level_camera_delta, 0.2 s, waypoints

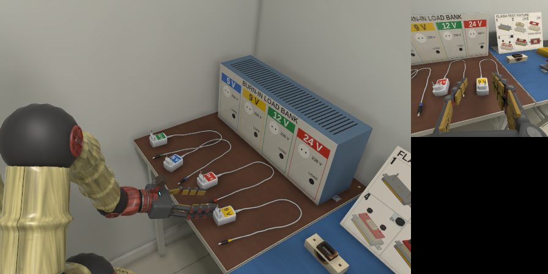R 3 777 682, 86 37 34, 36 1 -93, 64. Base. Camera 883, 1 62 79, 100 -1 0

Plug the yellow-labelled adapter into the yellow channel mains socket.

R501505499500500500500 B500499500
